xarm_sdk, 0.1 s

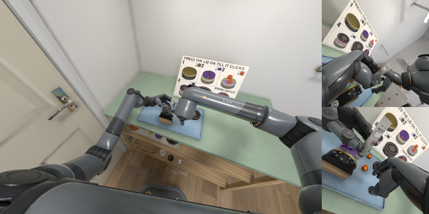R 495 -75 883, -6 -7 -100, 95 -32 -3, 36, tips 17 21 124, 26 73 125, 6 73 124, -13 40 67. L 531 11 955, -60 -80 5, -80 60 -1, 14, tips 18 -30 123, 25 -61 125, 6 -60 124, -14 -43 56. Base. Camera 127 11 1401, 65 9 -75, 14 -99 0
right.set_servo_cartesian([494.9, -74.8, 882.9, -178.1, 4.6, 71.5])
right.set_gripper_position(318)
right.move_thumb(16.9, 20.7, 123.7)
right.move_index(25.9, 73.0, 125.0)
right.move_middle(5.6, 73.3, 124.4)
right.move_ring(-13.1, 40.3, 66.6)
left.set_servo_cartesian([530.9, 11.0, 955.5, -9.3, -87.3, 62.6])
left.set_gripper_position(126)
left.move_thumb(17.6, -29.7, 123.2)
left.move_index(24.8, -61.2, 125.5)
left.move_middle(5.6, -59.7, 123.8)
left.move_ring(-13.6, -43.0, 56.0)
base.move(0.0, 0.0, 0.0)

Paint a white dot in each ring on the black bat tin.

right.set_servo_cartesian([494.9, -74.8, 882.8, -178.1, 4.6, 71.5])
right.set_gripper_position(322)
right.move_thumb(17.1, 20.5, 123.6)
right.move_index(25.8, 73.3, 125.0)
right.move_middle(5.6, 73.5, 124.5)
right.move_ring(-13.1, 40.3, 66.0)
left.set_servo_cartesian([531.0, 11.5, 955.0, -9.4, -87.3, 62.7])
left.set_gripper_position(4)
left.move_thumb(19.0, -40.7, 120.2)
left.move_index(23.8, -53.7, 123.3)
left.move_middle(5.6, -55.1, 121.9)
left.move_ring(-13.6, -43.0, 55.9)
